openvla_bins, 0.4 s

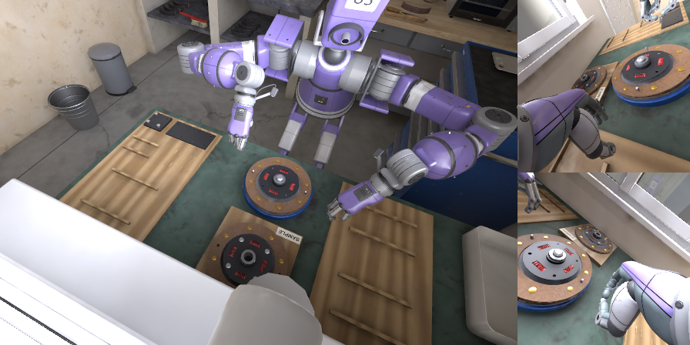R -53 -90 842, -7 58 81, -27 77 -57, 1, tips 18 34 106, 19 57 108, 6 44 67, -10 42 60. L 246 117 755, -7 59 80, 93 -25 27, 43, tips 14 -18 124, 23 -75 126, 6 -76 126, -10 -40 66. Base. Camera 730, 7 -59 -80

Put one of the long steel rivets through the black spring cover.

186 155 118 128 136 139 0 128 128 128 128 128 128 128 128 128 128 128 128 128 128 128 128 128 128 115 128 128 128 128 128 128 128 128 128 128 128 128 128 128 128
